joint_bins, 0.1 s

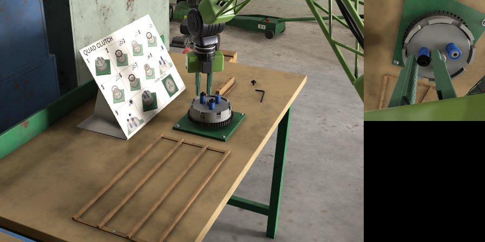R joints -1 44 88 0 48 22, 946 15 93, 0 1 -100, -37 -93 -1, 24. Torso joints 578. Base. Camera -247 809 765, 76 -45 -47, -51 -86 1

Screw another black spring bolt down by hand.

127 129 127 127 129 126 58 128 128 128 128
